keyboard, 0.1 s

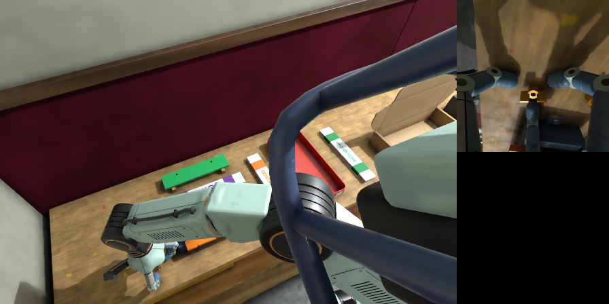R -214 783 249, 3 100 2, -15 -1 99, 44, tips 0 -30 133, 26 15 133, -26 15 133. Base. Camera 783, -2 77 63, 100 3 0

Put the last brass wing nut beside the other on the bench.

> r1 z2 thumb 0 -2 1 index -1 0 0 middle 1 0 0
